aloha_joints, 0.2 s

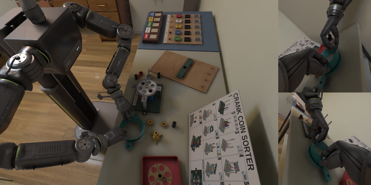R joints 83 88 -117 110 156 -19 -92, 431 -315 873, 23 26 -94, 63 70 34, 0, tips 13 33 104, 21 44 105, 3 44 104, -8 34 51, -17 33 47. L joints 71 0 -104 94 12 -52 78, 432 -226 872, 23 -25 -94, -63 70 -34, 0, tips 13 -34 104, 22 -45 106, 5 -46 105, -8 -34 51, -17 -33 46. Torso joints 723. Base. Camera 629 -543 1556, -19 57 -80, 98 19 -10
[1.232, -0.006, -1.814, 1.648, 0.216, -0.901, 1.357, 0.00, 0.013, -0.034, 0.104, 0.022, -0.045, 0.106, 0.005, -0.046, 0.105, -0.008, -0.034, 0.051, -0.017, -0.033, 0.046, 1.441, 1.535, -2.034, 1.923, 2.731, -0.324, -1.602, 0.00, 0.013, 0.033, 0.104, 0.021, 0.044, 0.105, 0.003, 0.044, 0.104, -0.008, 0.034, 0.051, -0.017, 0.033, 0.047, 0.723, 0.000, 0.000, 0.000]

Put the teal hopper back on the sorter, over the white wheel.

[1.331, 0.025, -1.771, 1.744, 0.326, -0.951, 1.330, 0.00, 0.016, -0.058, 0.094, 0.017, -0.032, 0.101, 0.004, -0.036, 0.099, -0.008, -0.034, 0.050, -0.017, -0.033, 0.045, 1.525, 1.600, -1.971, 2.012, 2.386, -0.380, -1.200, 0.00, 0.016, 0.056, 0.093, 0.017, 0.032, 0.100, 0.004, 0.036, 0.100, -0.008, 0.034, 0.050, -0.017, 0.033, 0.045, 0.722, 0.000, 0.000, 0.000]
